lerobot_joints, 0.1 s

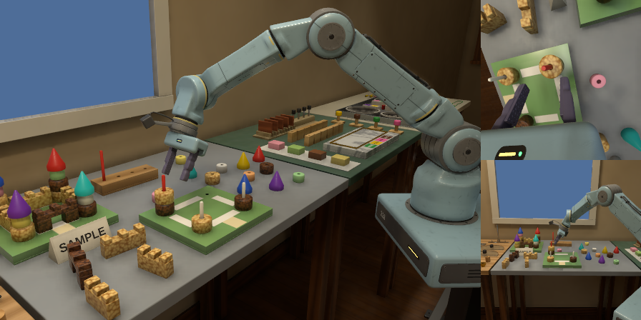R joints 0 47 -8 76 29 54 87, 739 20 114, 34 37 -86, 73 -68 -1, 53. Torso joints 508. Camera 609 892 439, -4 -94 -33, -100 4 1
{"j1.pos": 0.2, "j2.pos": 47.0, "j3.pos": -8.5, "j4.pos": 75.6, "j5.pos": 28.6, "j6.pos": 54.5, "j7.pos": 86.7, "grip.pos": 73, "t1.pos": 508.4}

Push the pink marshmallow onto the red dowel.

{"j1.pos": 2.6, "j2.pos": 51.5, "j3.pos": -10.9, "j4.pos": 69.6, "j5.pos": 29.7, "j6.pos": 55.0, "j7.pos": 90.1, "grip.pos": 62, "t1.pos": 508.4}
